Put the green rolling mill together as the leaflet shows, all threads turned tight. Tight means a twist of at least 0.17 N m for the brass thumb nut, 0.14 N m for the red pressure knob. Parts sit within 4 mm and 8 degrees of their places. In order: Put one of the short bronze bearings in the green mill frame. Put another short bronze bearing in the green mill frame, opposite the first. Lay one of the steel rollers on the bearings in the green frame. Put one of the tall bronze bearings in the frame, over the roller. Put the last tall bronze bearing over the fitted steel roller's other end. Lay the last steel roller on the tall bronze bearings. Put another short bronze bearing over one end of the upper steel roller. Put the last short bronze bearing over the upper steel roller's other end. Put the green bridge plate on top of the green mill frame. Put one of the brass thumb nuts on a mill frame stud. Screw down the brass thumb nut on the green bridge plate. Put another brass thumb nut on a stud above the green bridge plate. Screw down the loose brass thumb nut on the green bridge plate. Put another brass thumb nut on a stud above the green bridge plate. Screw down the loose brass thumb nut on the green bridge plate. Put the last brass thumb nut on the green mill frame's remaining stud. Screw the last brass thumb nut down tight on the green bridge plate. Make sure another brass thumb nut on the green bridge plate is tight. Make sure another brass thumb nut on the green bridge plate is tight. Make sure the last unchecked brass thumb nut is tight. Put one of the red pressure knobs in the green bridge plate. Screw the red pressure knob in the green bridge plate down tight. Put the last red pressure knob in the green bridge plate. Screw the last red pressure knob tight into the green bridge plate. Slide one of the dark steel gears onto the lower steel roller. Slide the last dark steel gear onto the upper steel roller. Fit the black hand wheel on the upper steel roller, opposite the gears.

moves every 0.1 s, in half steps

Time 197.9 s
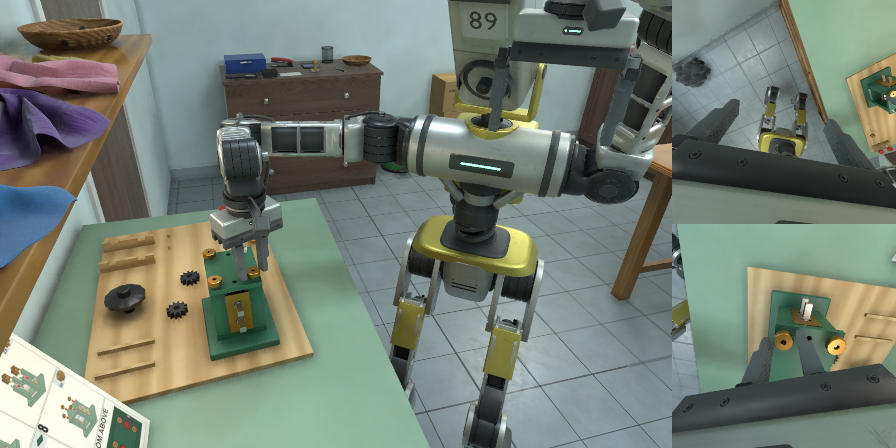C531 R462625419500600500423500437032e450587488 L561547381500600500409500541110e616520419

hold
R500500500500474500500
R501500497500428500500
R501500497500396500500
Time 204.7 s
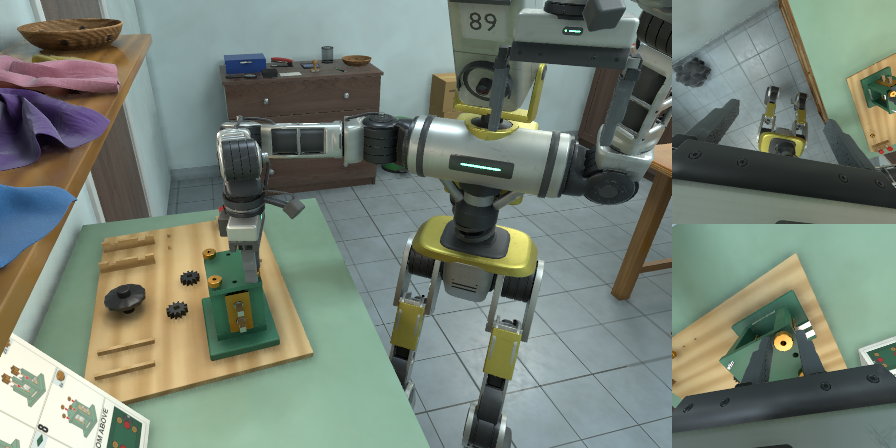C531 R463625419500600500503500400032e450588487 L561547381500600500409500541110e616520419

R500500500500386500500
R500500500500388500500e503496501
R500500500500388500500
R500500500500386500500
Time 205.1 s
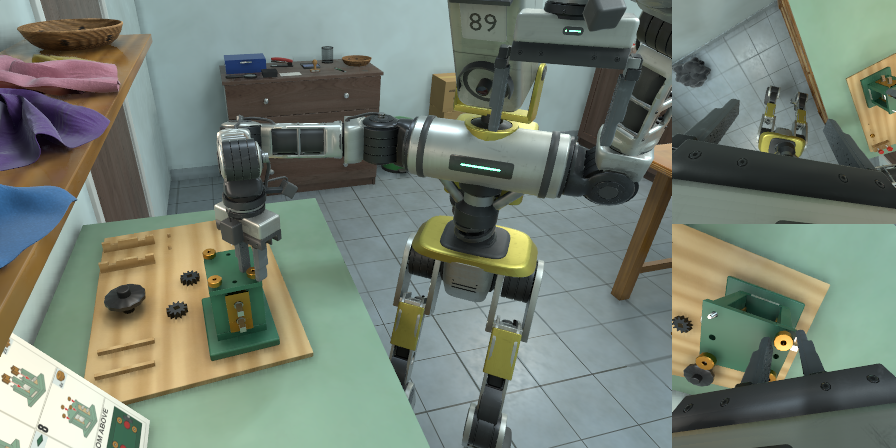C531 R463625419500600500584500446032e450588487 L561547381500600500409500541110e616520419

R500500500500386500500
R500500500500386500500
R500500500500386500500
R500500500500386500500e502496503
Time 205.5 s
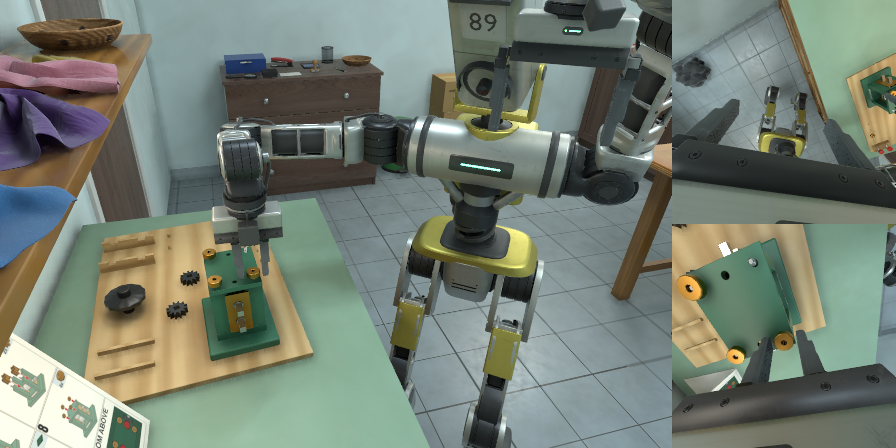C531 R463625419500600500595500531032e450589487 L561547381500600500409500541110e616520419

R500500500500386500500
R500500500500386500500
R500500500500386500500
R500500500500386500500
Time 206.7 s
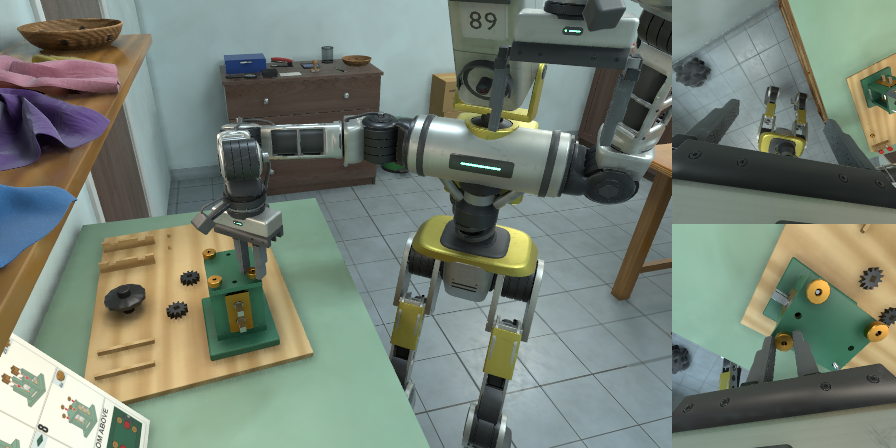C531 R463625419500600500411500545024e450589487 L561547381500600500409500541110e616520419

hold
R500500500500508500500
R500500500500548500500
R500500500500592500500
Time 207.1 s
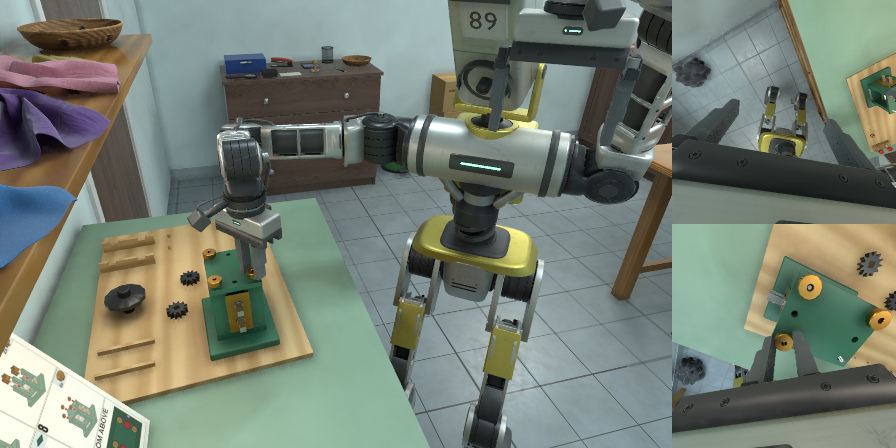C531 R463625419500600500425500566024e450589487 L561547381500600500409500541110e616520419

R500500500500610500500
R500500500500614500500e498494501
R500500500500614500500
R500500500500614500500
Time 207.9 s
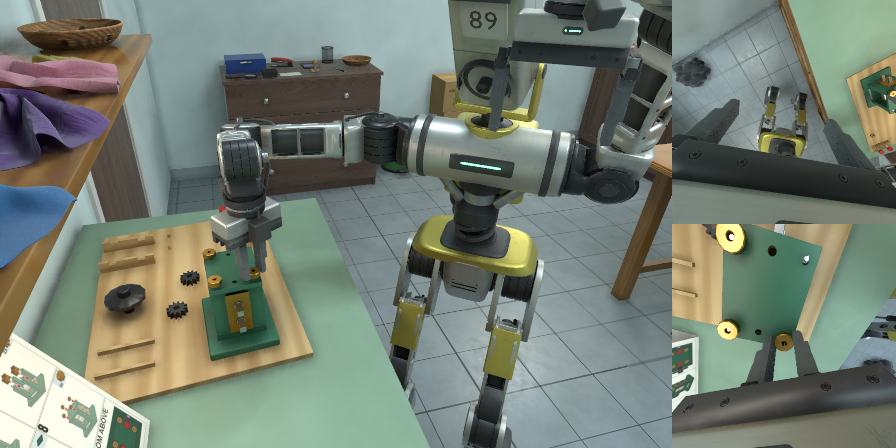C531 R463625419500600500578500563024e450589487 L561547381500600500409500541110e616520419

R499500498500614500500
R499500498500614500500
R499500498498614501500
R499500498498614501500
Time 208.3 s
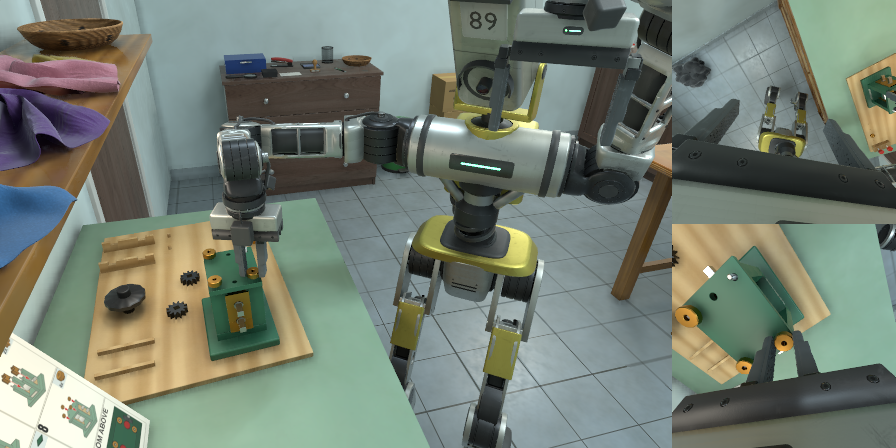C531 R463625419500600500598500481024e450589488 L561547381500600500409500541110e616520419

R499500498500614500500
R499500498500614500500e500494500 Le500502500
R499500498501616502500
R499500498501616502500
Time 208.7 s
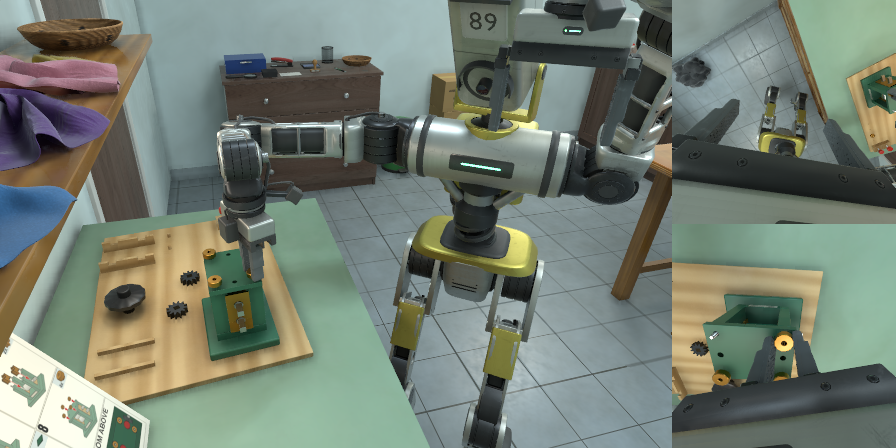C531 R463625419500600500557500418024e450588488 L561547381500600500409500541110e616520419

R499500498498614501500
R499500498498614501500
R499500498500614500500
R499500498500614500500e501494502
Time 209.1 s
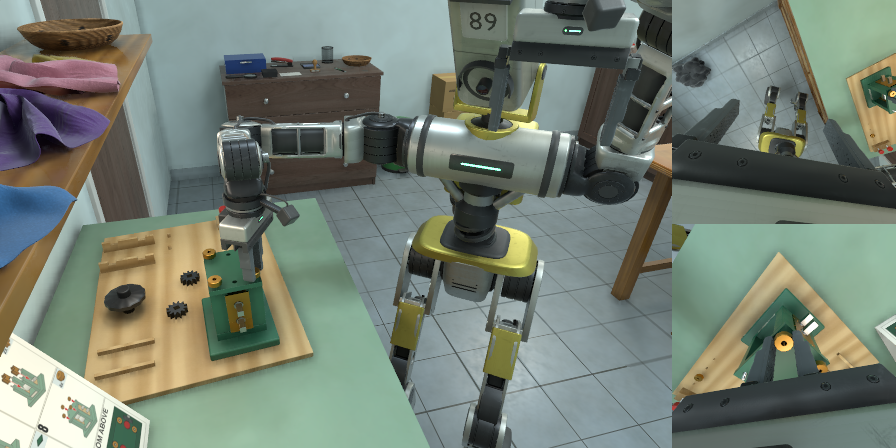C531 R463625419500600500473500404024e450589488 L561547381500600500409500541110e616520419

R499500498500614500500
R499500498500606500500
R499500498500566500500
hold
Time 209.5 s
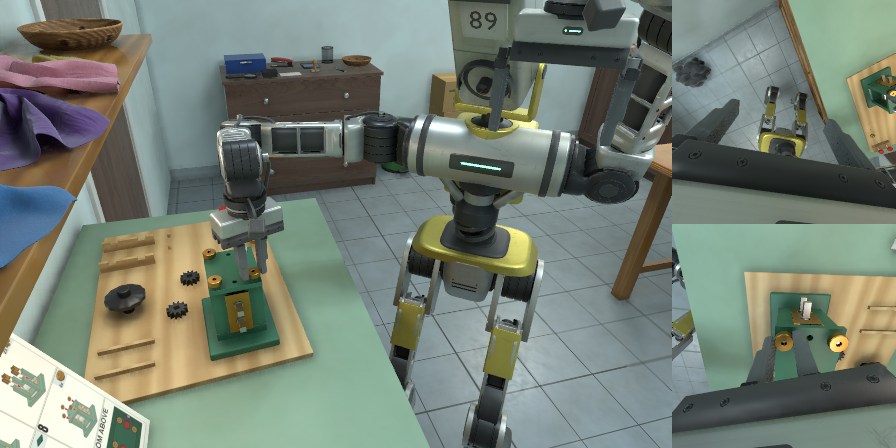C531 R463625419500600500416500446024e450588488 L561547381500600500409500541110e616520419

hold
R500500500500500500500
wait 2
R499500498500500500510
R499500498500500500508
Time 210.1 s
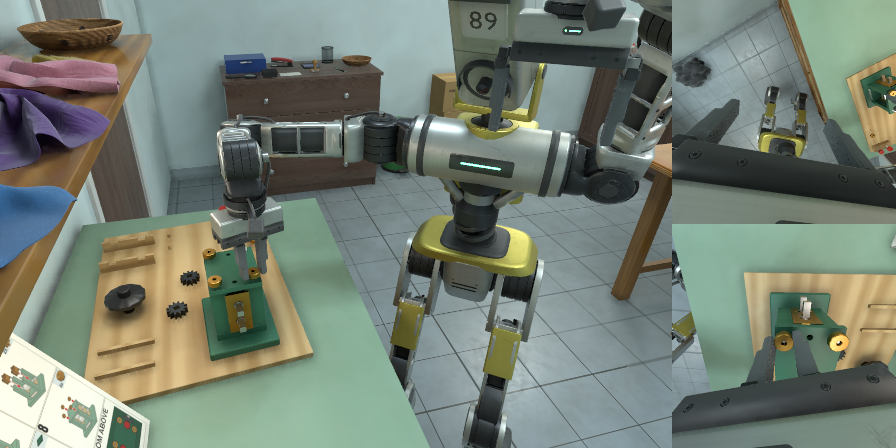C531 R463625419500600500416500446025e450588488 L561547381500600500409500541110e616520419

hold
hold
R501500502500490500500
R501500502500450500500
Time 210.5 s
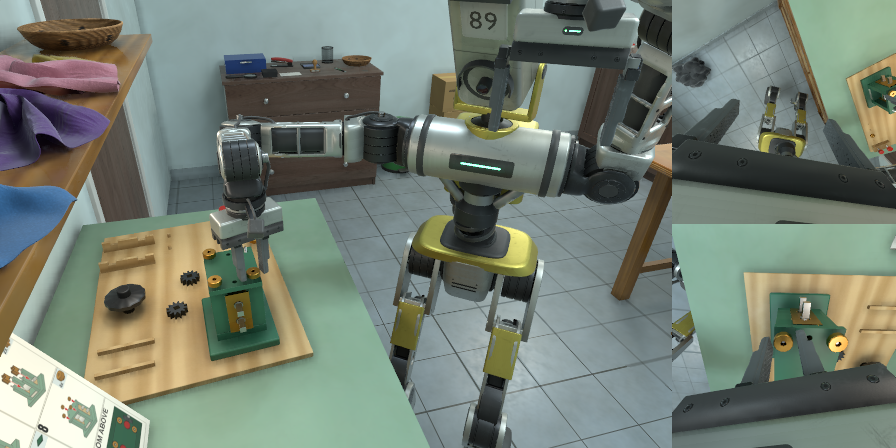C531 R463625419500600500417500444032e450588488 L561547381500600500409500541110e616520419

R500500500500408500500
R500500500500390500500
R500500500500388500500
R500500500500386500500e500496500 Le500502500
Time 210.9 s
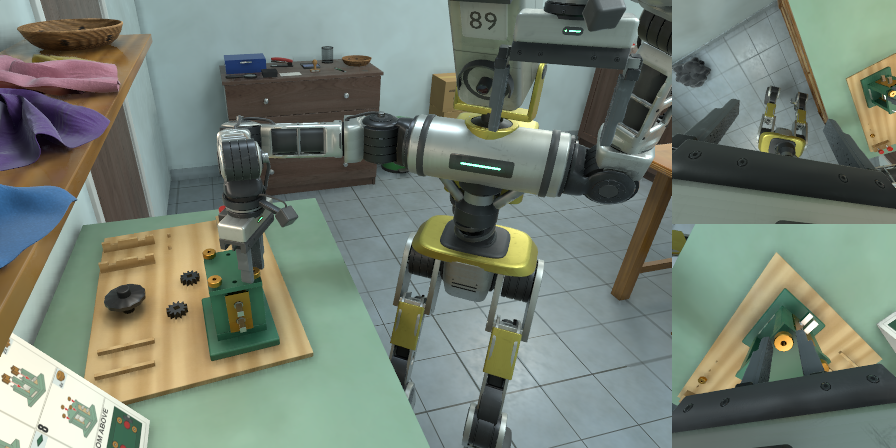C531 R463625419500600500480500402032e450589488 L561547381500600500409500541110e616520419

R500500500500386500500
R500500500500386500500
R500500500500386500500
R500500500500386500500
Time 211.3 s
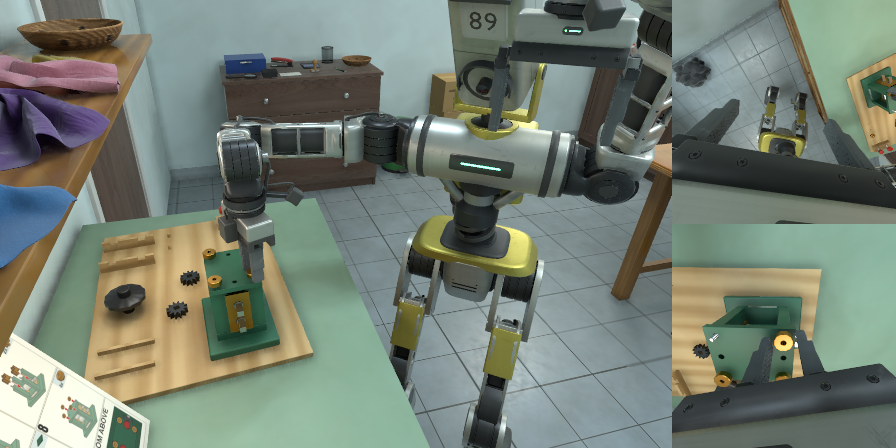C531 R463625419500600500562500422032e450588487 L561547381500600500409500541110e616520419

R500500500500386500500
R500500500500386500500
R500500500500388500500e501494502 Le500502500
R500500500500388500500
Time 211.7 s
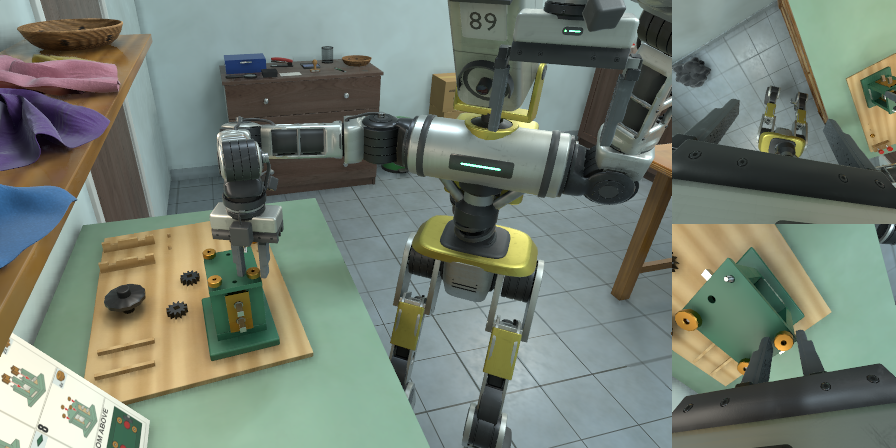C531 R463625419500600500599500487032e450588487 L561547381500600500409500541110e616520419

R500500500500386500500
R500500500500386500500
R500500500500386500500
R500500500500386500500
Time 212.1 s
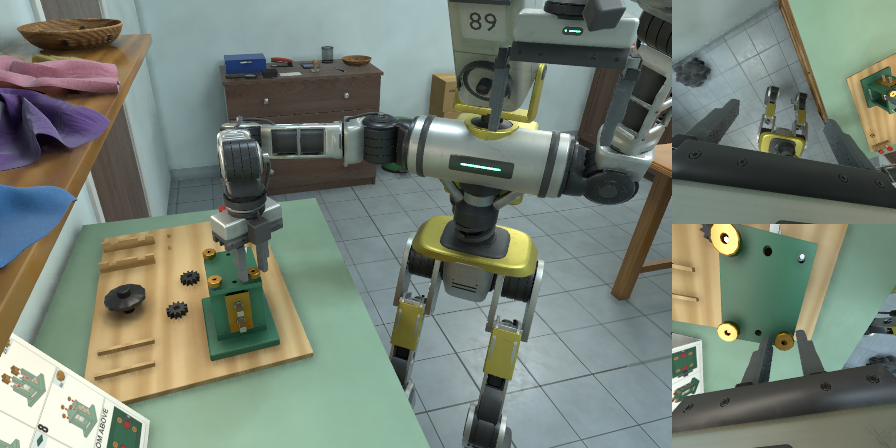C531 R463625419500600500566500575032e450589487 L561547381500600500409500541110e616520419

R500500500500386500500
R500500500500386500500
R500500500500386500500e499498498
R500500500502386499500
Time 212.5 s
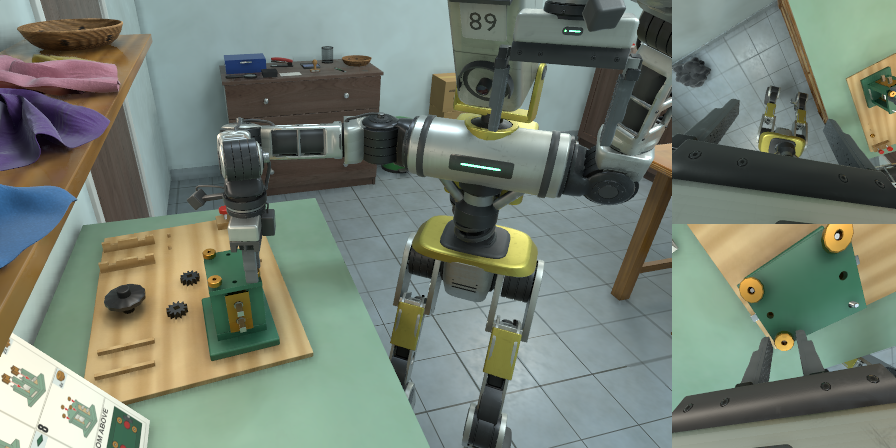C531 R463625419500600500485500599032e450589487 L561547381500600500409500541110e616520419

R500500500500388500500
R500500500500388500500
R498500501500394500468
R500500500500434500500e498496501
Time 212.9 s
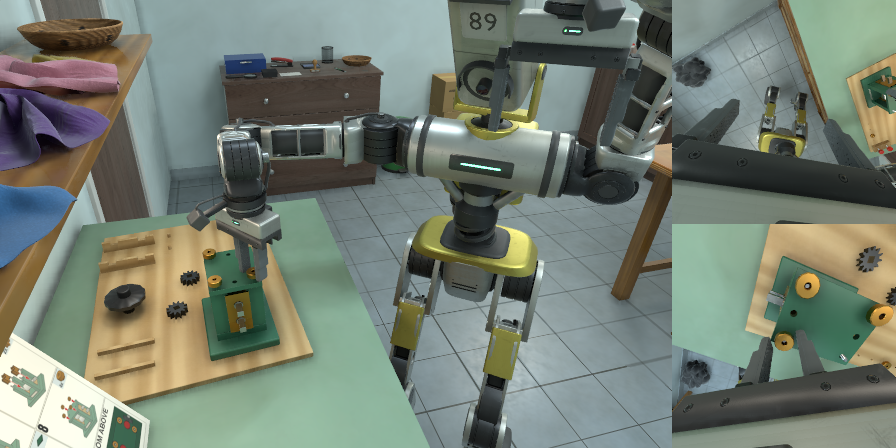C531 R463625419500600500422500562032e450590487 L561547381500600500409500541110e616520419

R500500500500478500500
hold
R500500500500508500500
R500500500500548500500
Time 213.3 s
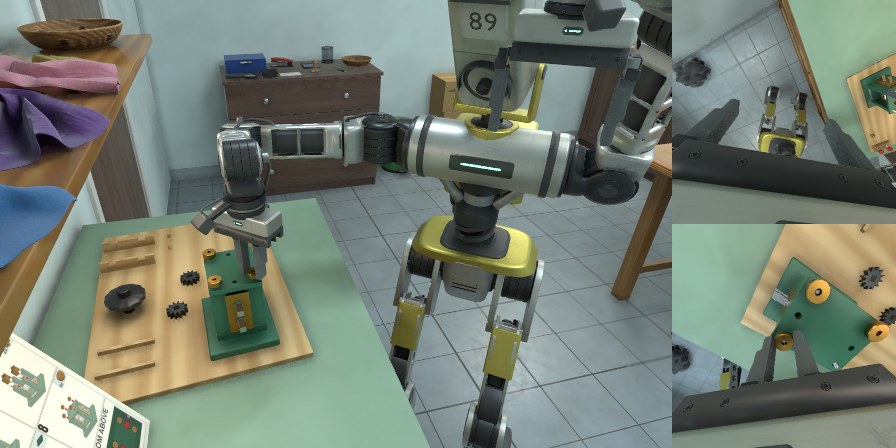C531 R463625419500600500412500548024e450589488 L561547381500600500409500541110e616520419

R500500500500592500500
R500500500500610500500
R500500500500614500500
R500500500500614500500e498496501
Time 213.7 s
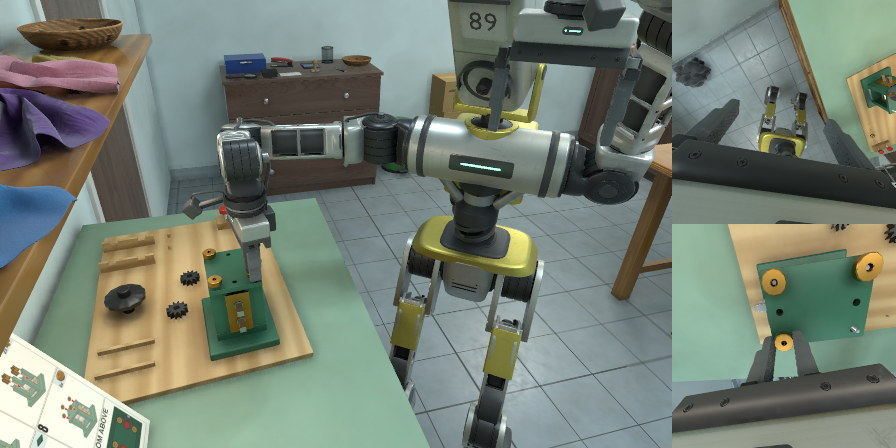C531 R463625419500600500471500596024e450590487 L561547381500600500409500541110e616520419

R500500500500614500500
R500500500500614500500
R499500498500614500500
R499500498500614500500
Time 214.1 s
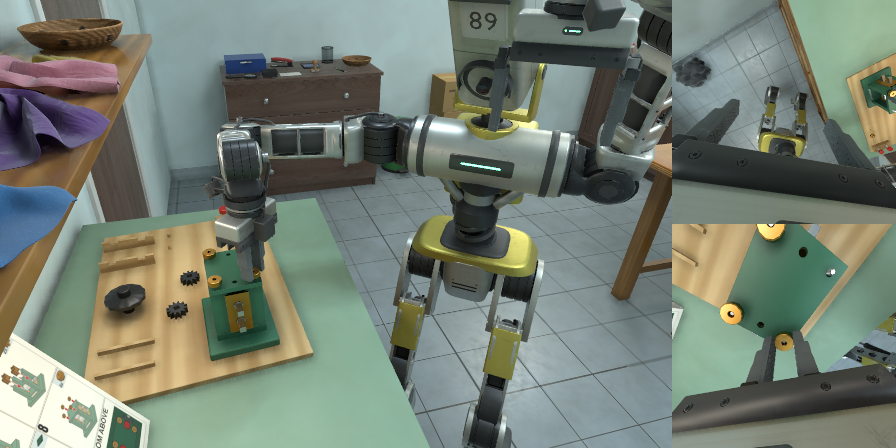C531 R463625419500600500545500589024e450589487 L561547381500600500409500541110e616520419

R499500498500614500500e500494500 Le500502500
R499500498500614500500
R499500498500614500500
R499500498498614501500
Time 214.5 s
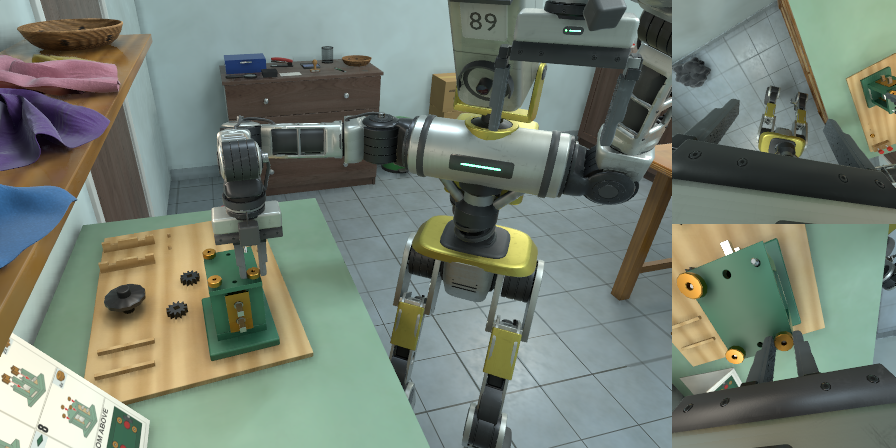C531 R463625419500600500599500512024e450589487 L561547381500600500409500541110e616520419

R499500498498614501500
R499500498500614500500
R499500498500614500500e500494500
R499500498500614500500 Le498502501
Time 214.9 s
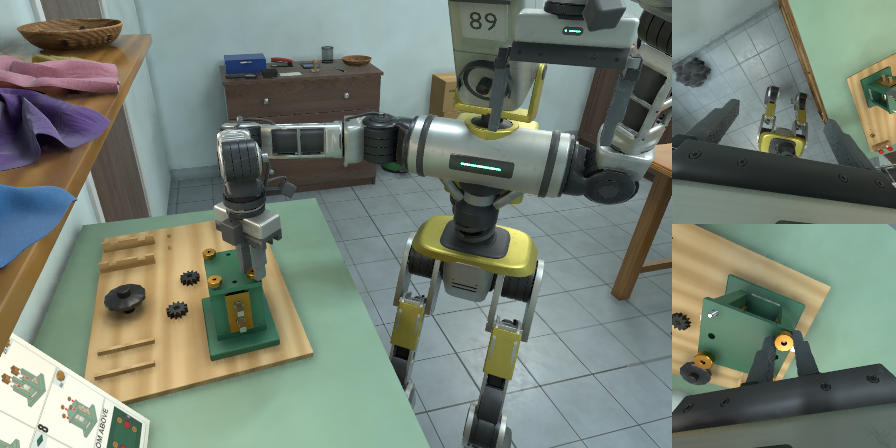C531 R463625419500600500573500432024e450588488 L561547381500600500409500541110e616520419

R499500498499614503500
R499500498501614502500e502496499
R499500498500612500500
R499500498500614500500
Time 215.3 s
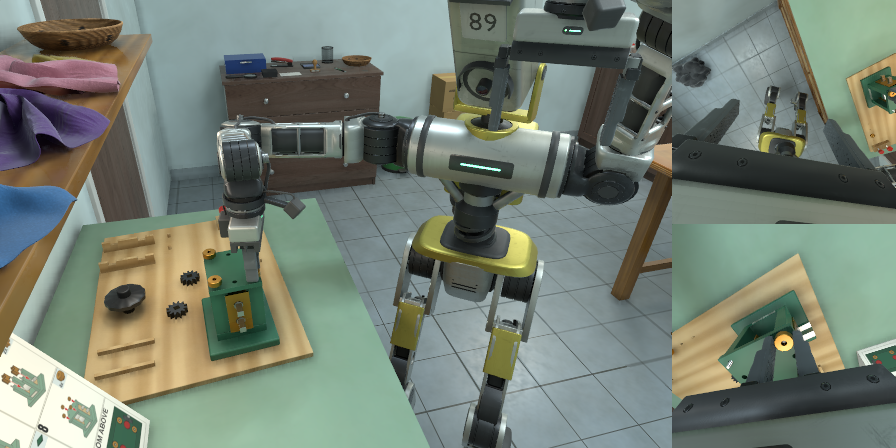C531 R463625419500600500495500400024e450588488 L561547381500600500409500541110e616520419

R499500498498614501500
R499500498498614501500
R499500498500606500500
R499500498500566500500
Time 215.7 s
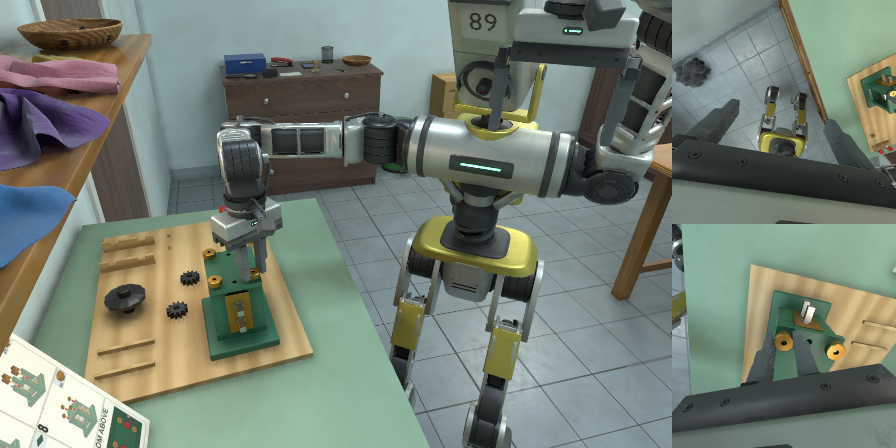C531 R463625419500600500422500438024e450588488 L561547381500600500409500541110e616520419

hold
hold
R500500500500500500500
hold
hold
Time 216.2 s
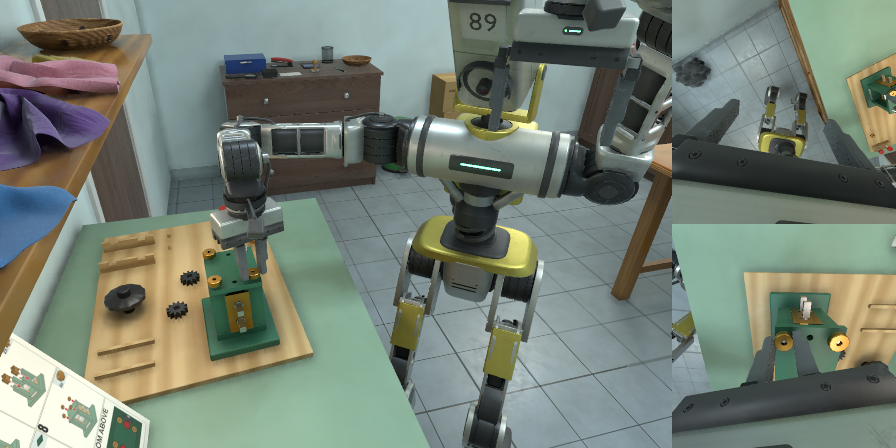C531 R463625419500600500416500446024e450588488 L561547381500600500409500541110e616520419

R499500498500500500510
R499500498500500500508
hold
R501500502500498500500
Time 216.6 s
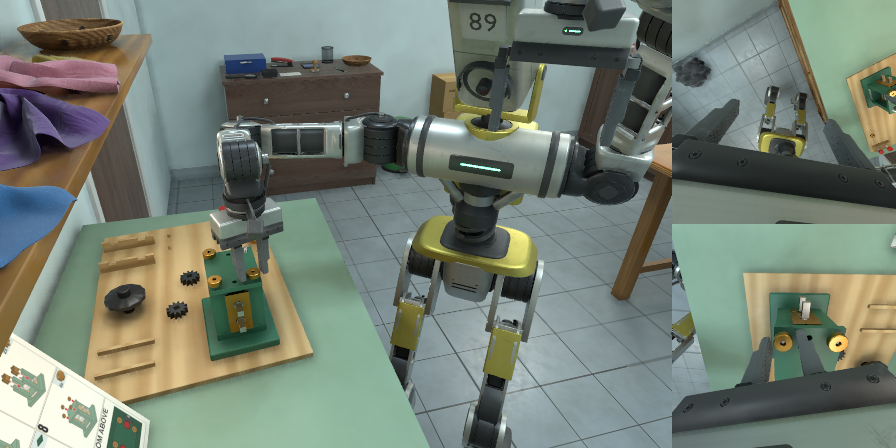C531 R463625419500600500416500446032e450588487 L561547381500600500409500541110e616520419

R501500502500490500500
R500500500500452500500e501496502
R500502500500410500500
R500500500500390500500
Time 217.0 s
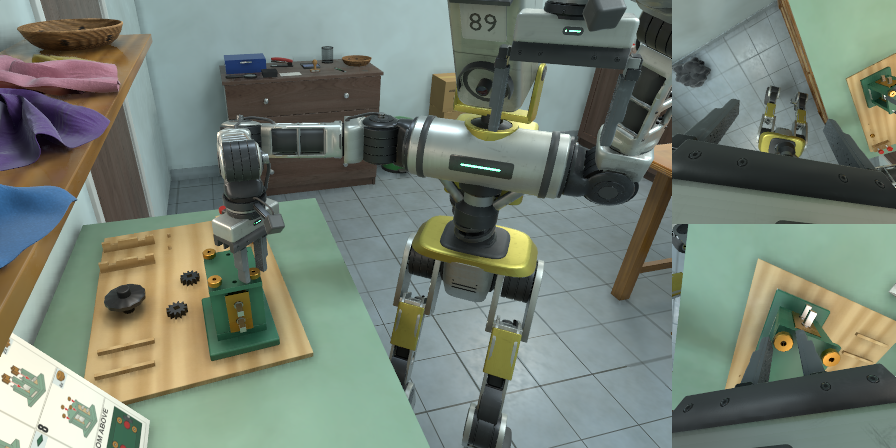C531 R463625419500600500450500414032e450588488 L561547381500600500409500541110e616520419

R500500500500386500500
R500500500500386500500
R500500500500386500500e502496499
R500500500500386500500
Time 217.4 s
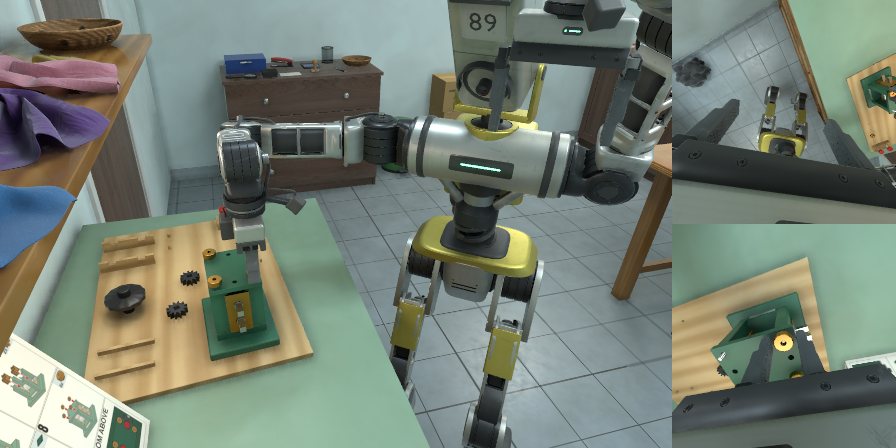C531 R463625419500600500534500406032e450588488 L561547381500600500409500541110e616520419

R500500500500386500500
R500500500500386500500
R500500500500386500500
R500500500500386500500
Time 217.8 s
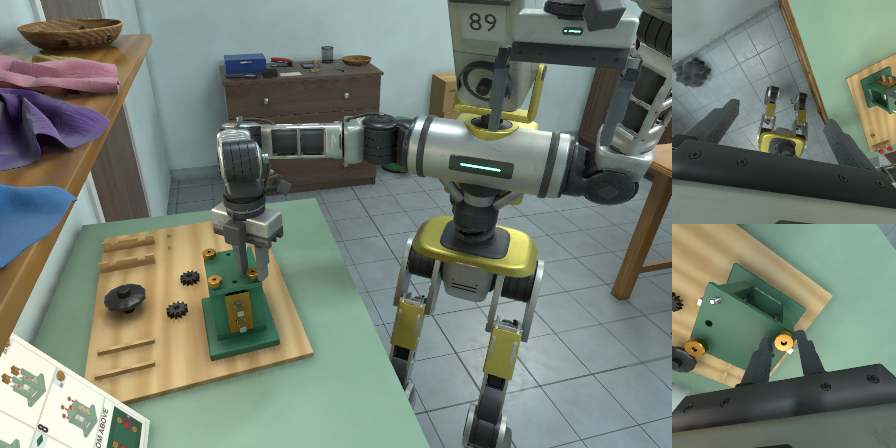C531 R463625419500600500594500466032e450589488 L561547381500600500409500541110e616520419

R500500500500386500500e502498499
R500500500500386500500
R500500500500388500500
R500500500500388500500
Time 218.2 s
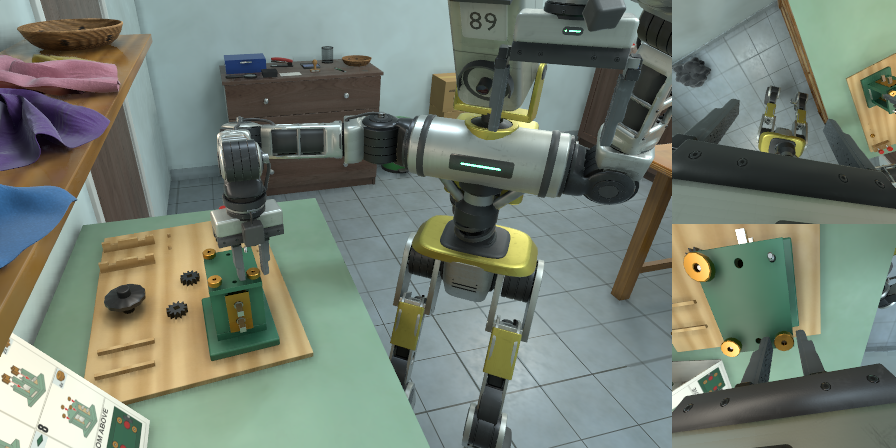C531 R463625419500600500587500550032e450589487 L561547381500600500409500541110e616520419

R500500500500386500500
R500500500500386500500e498496501
R500500500500386500500
R500500500500386500500
